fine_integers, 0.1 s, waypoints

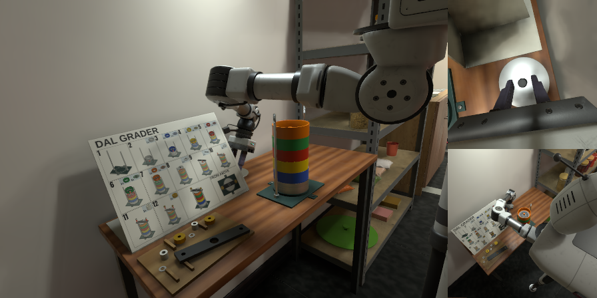R 757 -185 33, 8 44 -89, 99 -15 1, 36. Base. Camera 175 540 407, 63 -72 -30, -77 -63 -9
75695,-18463,3273,-21239,-18292,-5093,3639,0,0,0

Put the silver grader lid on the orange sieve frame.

75657,-18456,2923,-21252,-18285,-5102,3639,0,33,1
